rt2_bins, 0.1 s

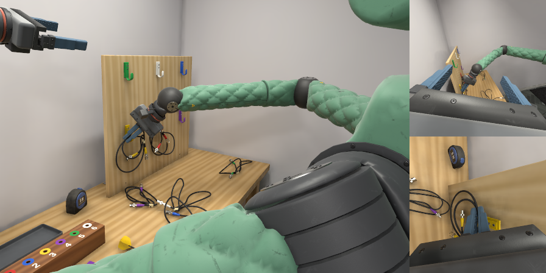R 911 -22 208, 54 47 -70, 56 42 72, 4. L 709 245 537, 18 -98 -7, -94 -15 -31, 110. Base. Camera -21 514 522, 69 -67 -27, -69 -72 5

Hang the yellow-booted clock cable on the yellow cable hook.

0 127 128 127 130 128 128 215 128 128 128 128 128 128 0 128 128 128
